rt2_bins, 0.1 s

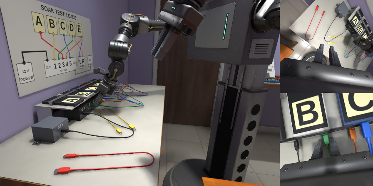R 644 -153 44, 44 -24 -86, -47 -88 0, 21. L 503 234 304, 39 -29 -88, 0 -95 31, 17. Base. Camera 685 626 321, -31 -91 -29, -95 32 2

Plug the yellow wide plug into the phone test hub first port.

0 123 133 135 128 128 136 201 128 128 128 128 128 128 215 128 128 128
